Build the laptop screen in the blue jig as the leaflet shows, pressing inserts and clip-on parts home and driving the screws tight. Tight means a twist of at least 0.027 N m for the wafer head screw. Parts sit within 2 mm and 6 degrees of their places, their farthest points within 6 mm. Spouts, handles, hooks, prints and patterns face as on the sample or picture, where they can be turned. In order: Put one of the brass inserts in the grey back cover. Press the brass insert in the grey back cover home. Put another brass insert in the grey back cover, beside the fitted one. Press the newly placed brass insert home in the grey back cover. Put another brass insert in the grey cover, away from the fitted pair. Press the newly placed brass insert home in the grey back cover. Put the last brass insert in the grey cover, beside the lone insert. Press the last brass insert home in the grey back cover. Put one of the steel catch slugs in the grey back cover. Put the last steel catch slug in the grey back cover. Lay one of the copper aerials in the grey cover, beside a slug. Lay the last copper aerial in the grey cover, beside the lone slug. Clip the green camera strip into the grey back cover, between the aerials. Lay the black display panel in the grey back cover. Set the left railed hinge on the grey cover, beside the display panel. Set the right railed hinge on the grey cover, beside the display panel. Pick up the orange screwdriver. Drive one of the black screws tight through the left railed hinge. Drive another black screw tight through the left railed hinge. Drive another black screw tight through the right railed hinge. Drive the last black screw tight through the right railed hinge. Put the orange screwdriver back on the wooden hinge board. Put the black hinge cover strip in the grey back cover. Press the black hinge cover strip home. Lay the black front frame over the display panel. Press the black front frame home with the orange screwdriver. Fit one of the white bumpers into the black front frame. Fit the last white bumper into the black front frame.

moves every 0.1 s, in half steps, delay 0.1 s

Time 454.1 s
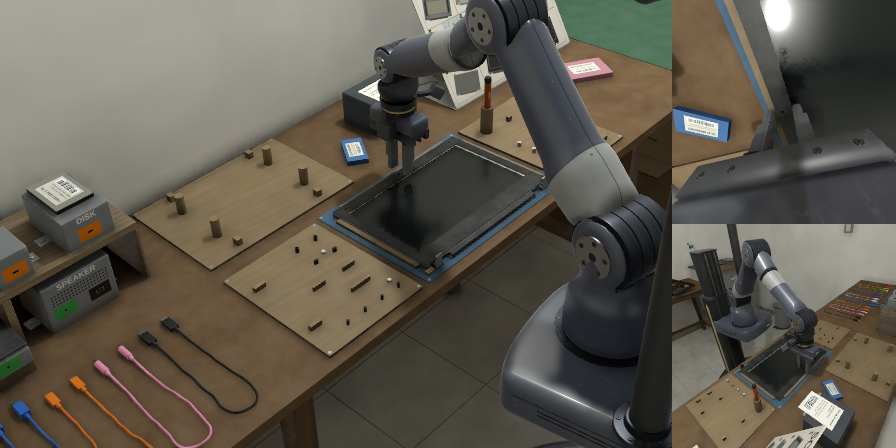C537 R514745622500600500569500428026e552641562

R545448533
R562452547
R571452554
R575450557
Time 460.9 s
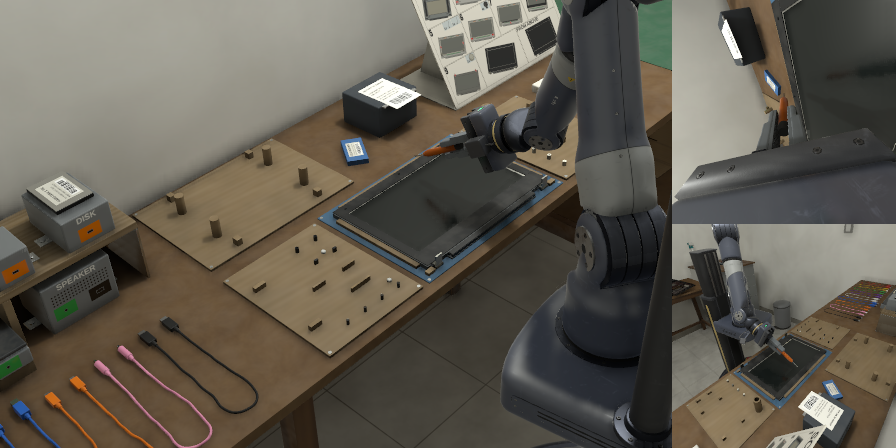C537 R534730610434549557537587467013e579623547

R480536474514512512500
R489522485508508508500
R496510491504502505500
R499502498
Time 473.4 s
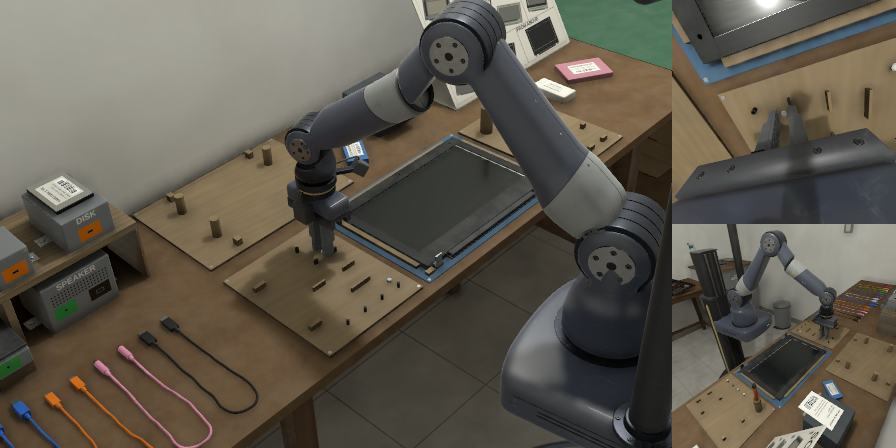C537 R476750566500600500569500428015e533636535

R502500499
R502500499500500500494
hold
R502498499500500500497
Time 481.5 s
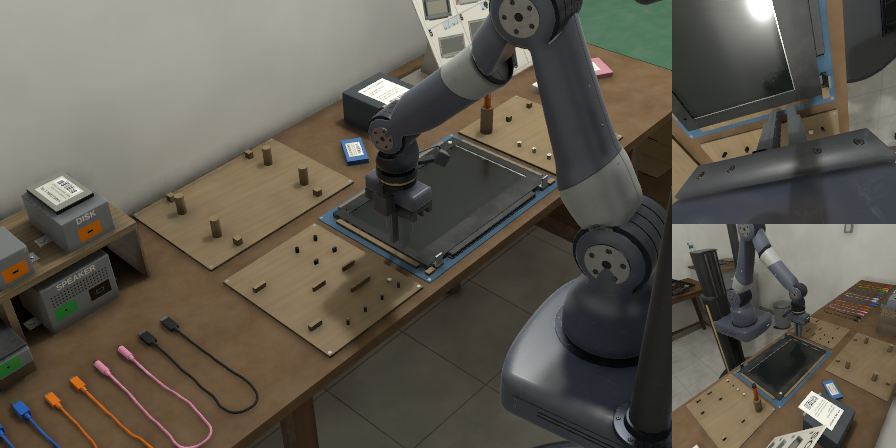C537 R509743559501600501569500428013e555621528

R475502428
R482508453
R490512478499500503500
R499510492
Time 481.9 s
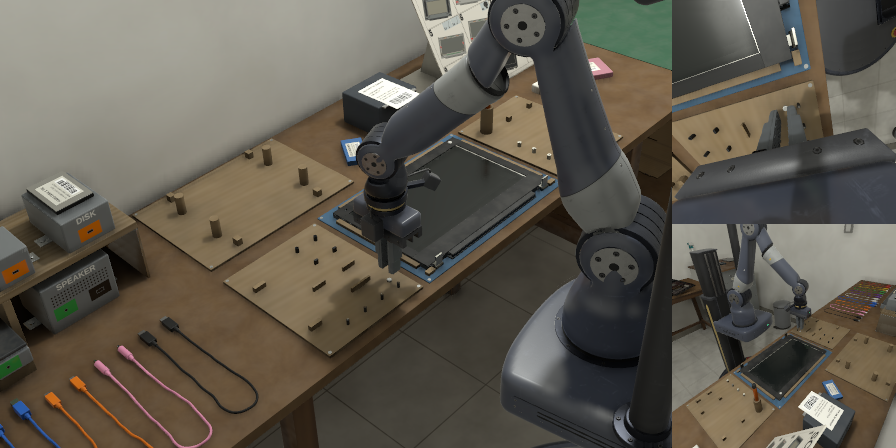C537 R504745545500600501569500428013e553620522

hold
hold
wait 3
R502500504
hold
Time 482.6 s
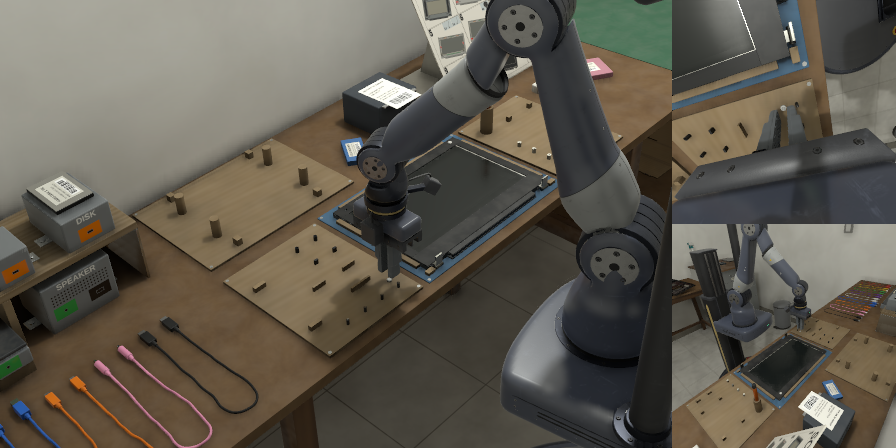C537 R504745545500600500569501428013e552621522

hold
hold
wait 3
R502510499
R503520501
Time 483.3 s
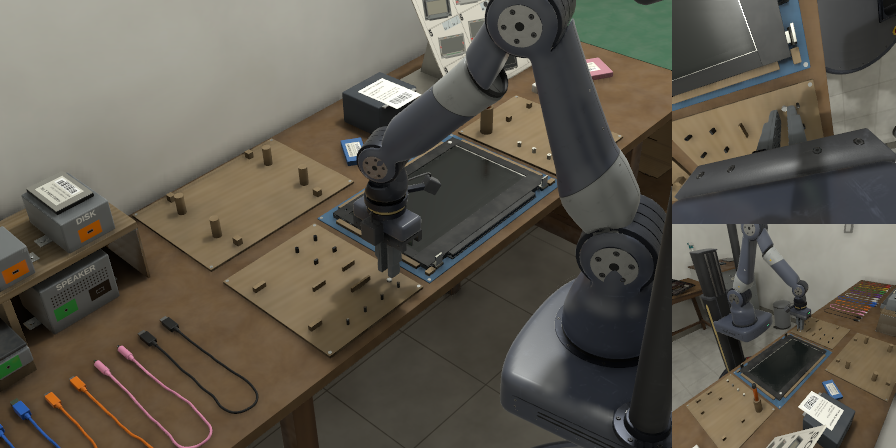C537 R504746545500600500569501428013e552621522

R503522501
R501518502
R500510500
hold
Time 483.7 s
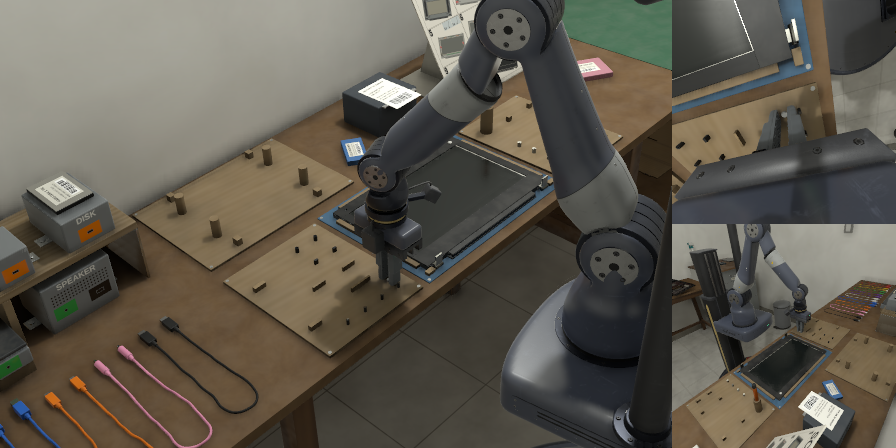C537 R504750545500600500569500428013e549622524

hold
R502498499500500500496
hold
R503500501500500500497
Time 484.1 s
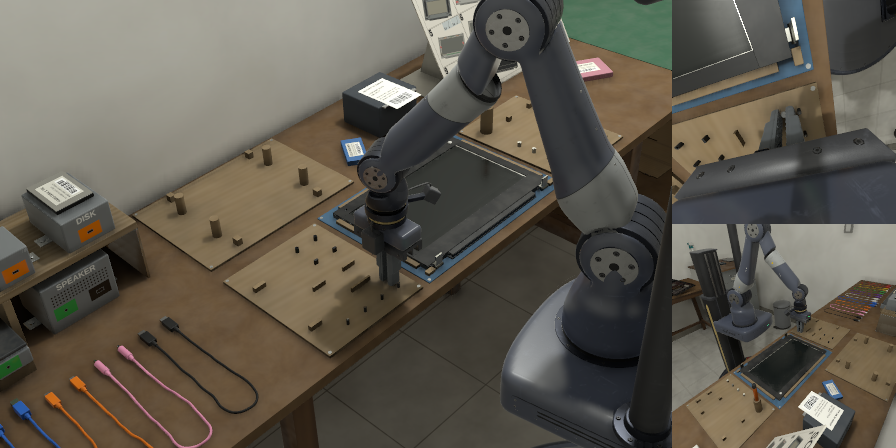C537 R504750545500600500569500428008e549623524

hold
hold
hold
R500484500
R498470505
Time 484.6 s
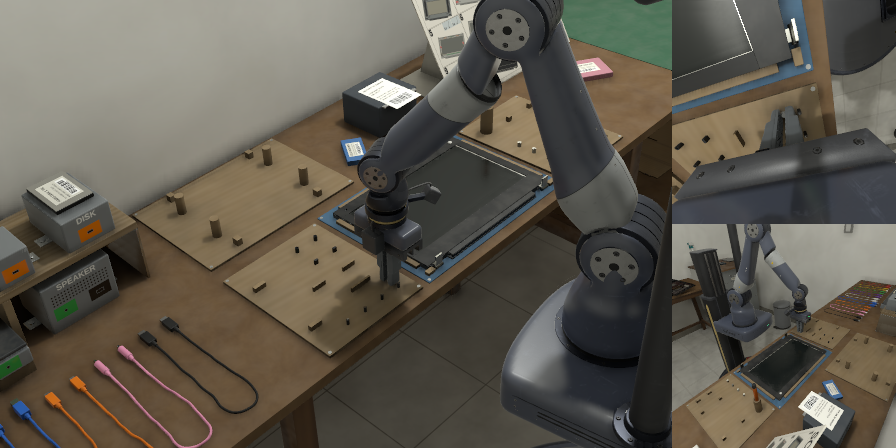C537 R504750545500600500569500428007e549623524

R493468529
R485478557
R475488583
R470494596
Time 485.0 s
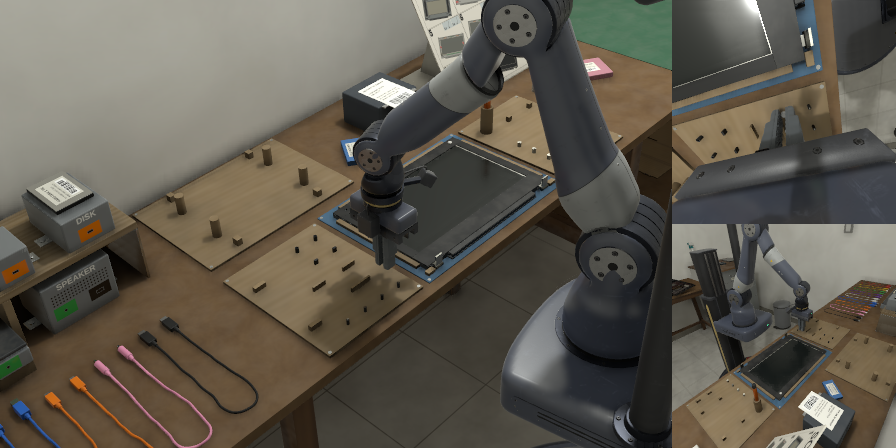C537 R502745551500600500569500428008e551622525

R470498602
R469498605500500500500
R469498605
R468498601
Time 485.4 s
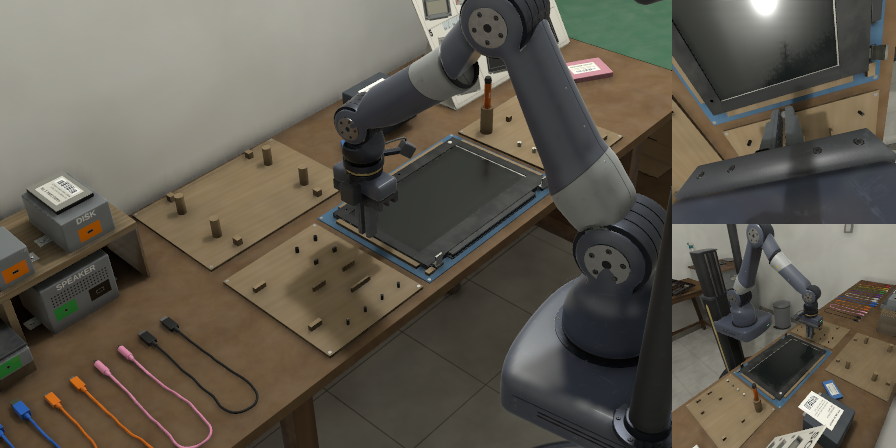C537 R495744573500600500569500428007e546628536

R473498593
R479498577
R485502552
R492508527
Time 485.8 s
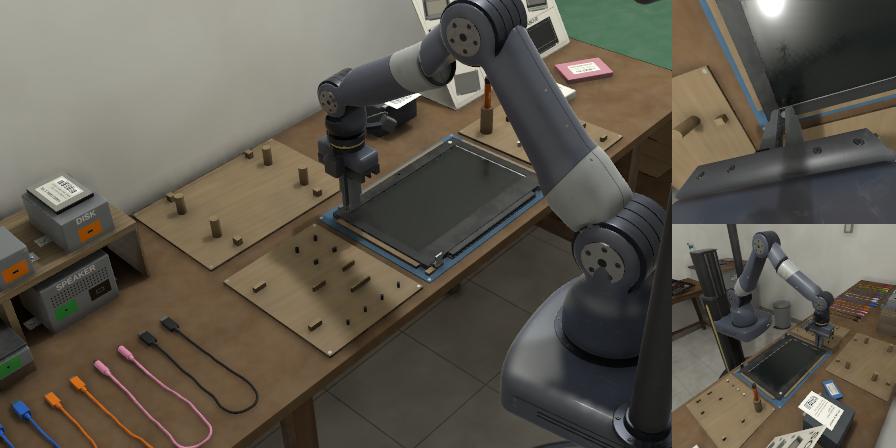C537 R489744593500600499569499428007e541637547

R496506511
R499502503
hold
hold
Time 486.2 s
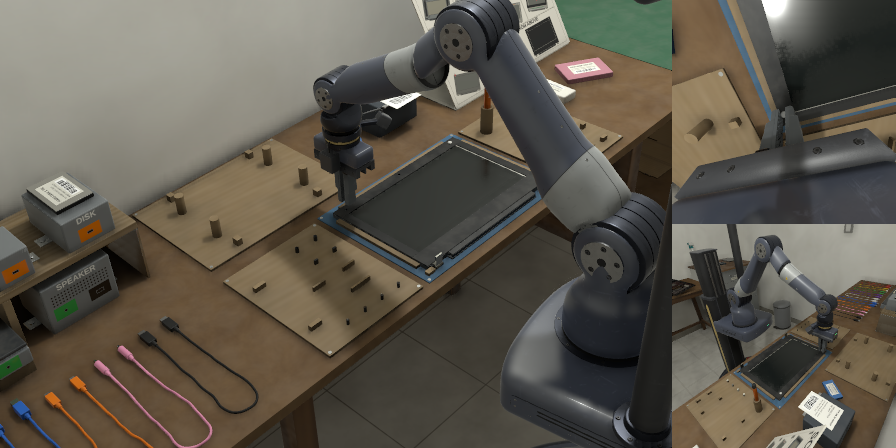C537 R487745597500600500569500428007e539639550

hold
hold
R503496497
hold
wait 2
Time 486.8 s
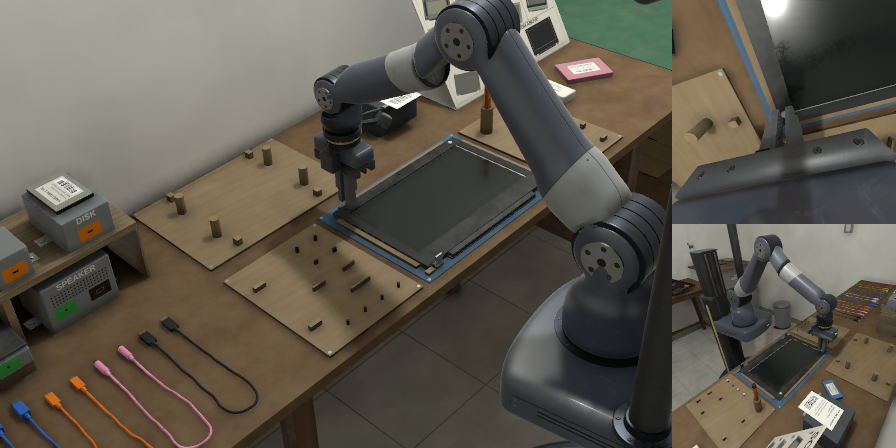C537 R487745597500600500569500428007e540639549

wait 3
R498508496
R495518493
R495518493
R498510496
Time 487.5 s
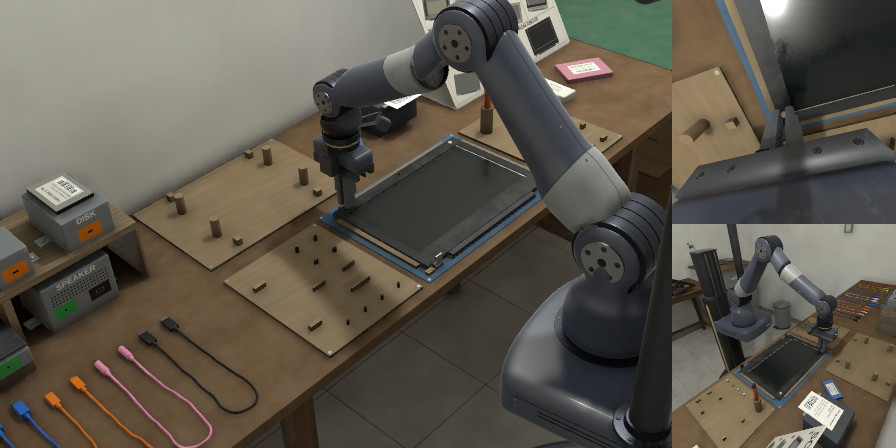C537 R487747596500600500569500428007e539640549

R502508499
R502508499
R502510499
R502512499
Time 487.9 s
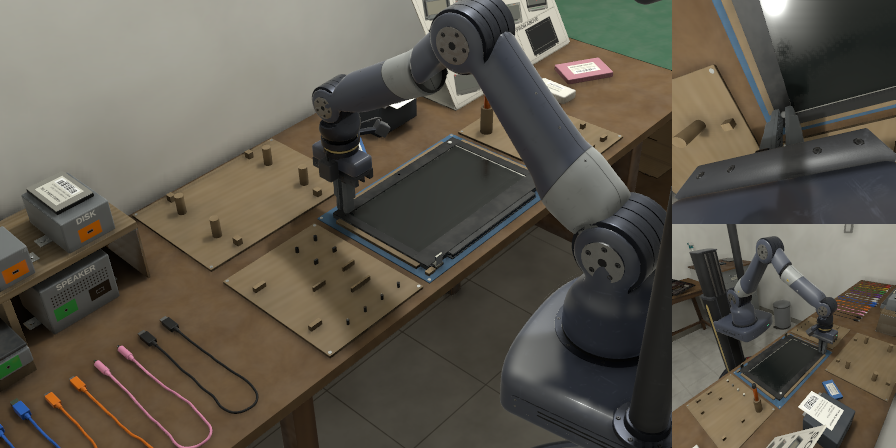C537 R486749596500600500569500428007e538640550

hold
hold
R501504497
R502498499500500500506
hold
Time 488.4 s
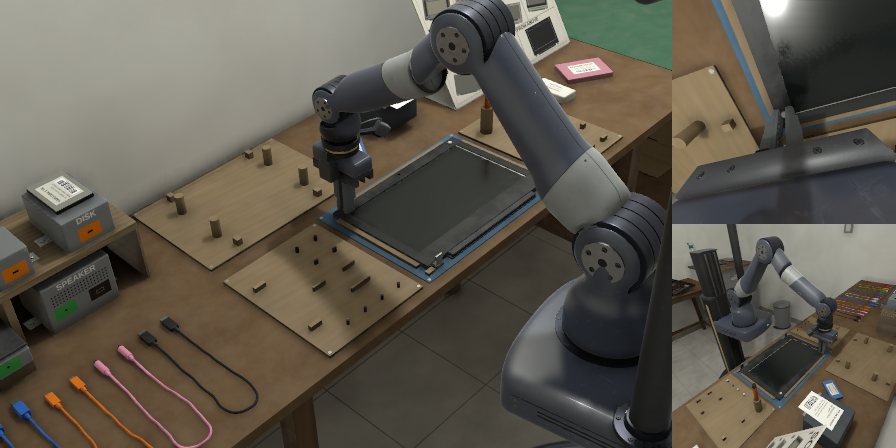C537 R486749596500600500569500428007e538641550

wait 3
R502498499
hold
hold
R502486499
R503472497500500500527
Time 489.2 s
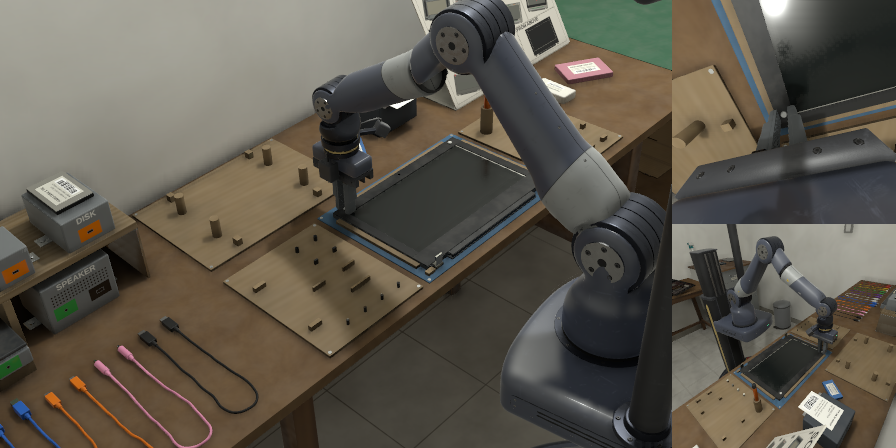C537 R486749595500600500569500428013e538640550

R505456491
R510446483
R516436471
R520426461
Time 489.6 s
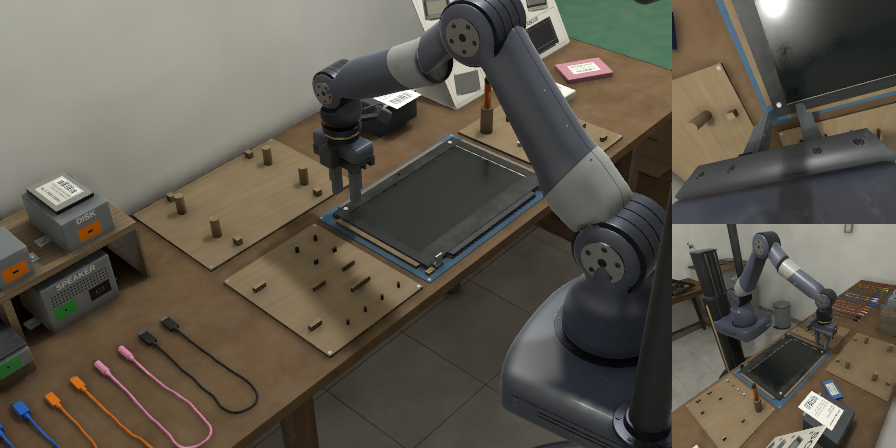C537 R488739593500600500569500428040e541636546

R523420457
R523424457
R521432463
R518444471
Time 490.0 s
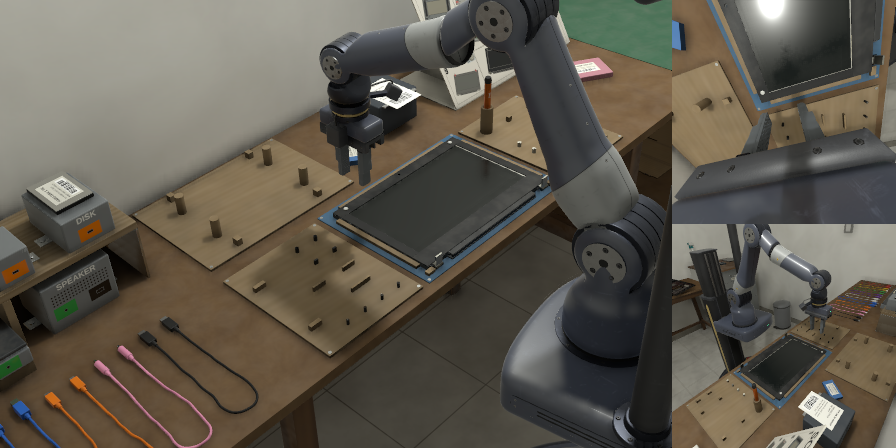C537 R492722584500600501569501428040e550626537

R511462480
R507476486
R504488494
hold
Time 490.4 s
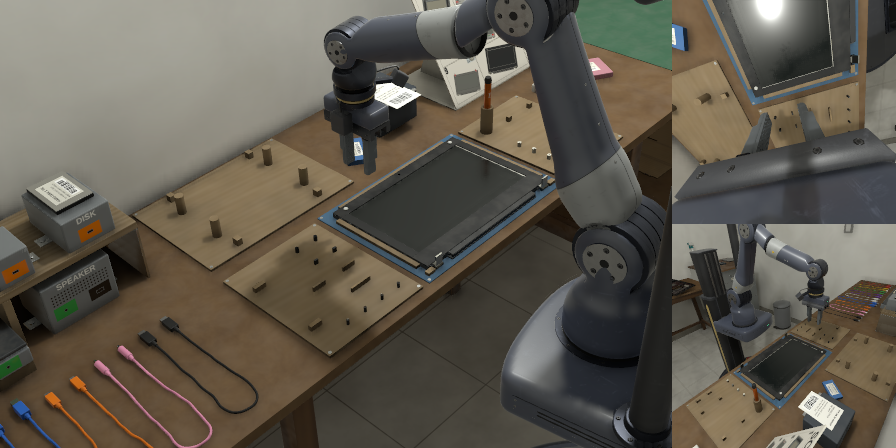C537 R494715580500600500569500428040e555622532

hold
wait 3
R503500501
hold
hold
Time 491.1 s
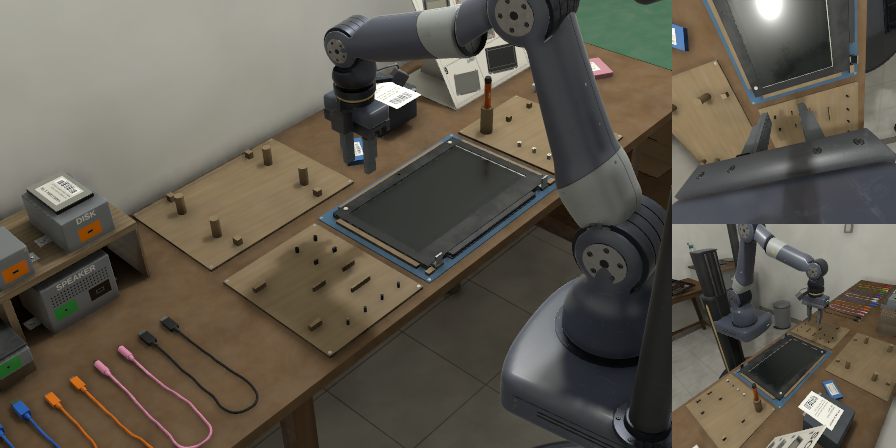C537 R494715580500600500569500428040e555622532

hold
hold
hold
hold
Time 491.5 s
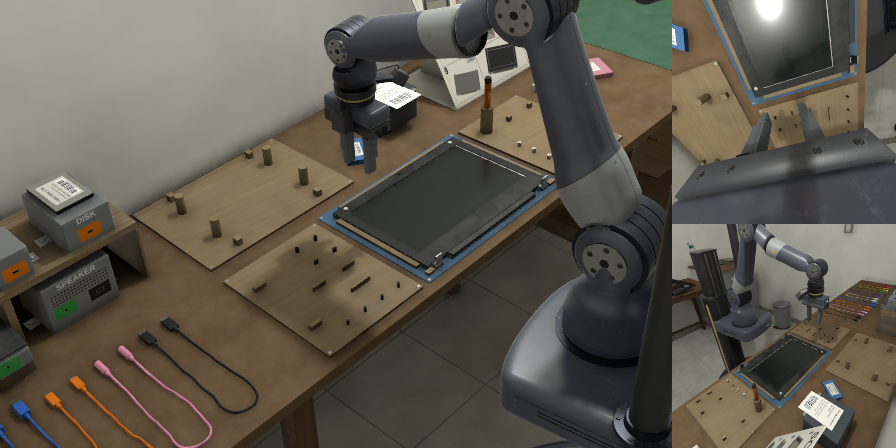C537 R494715580500600500569500428040e555622532

hold
hold
hold
hold
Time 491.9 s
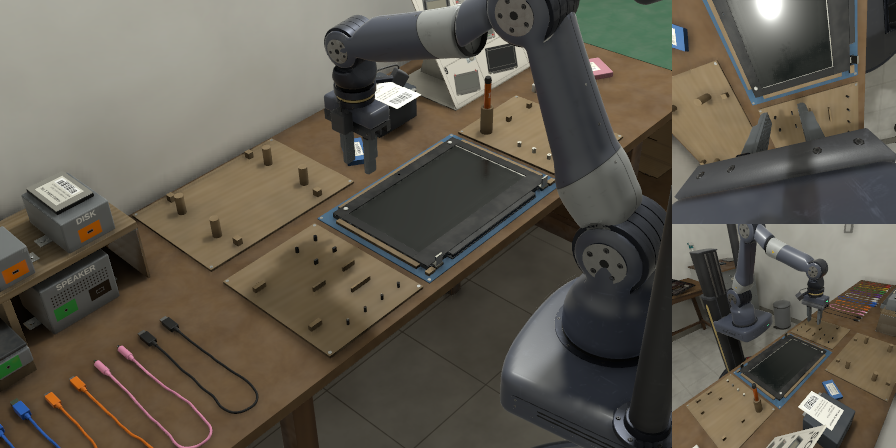C537 R494715580500600500569500428040e555622532

done
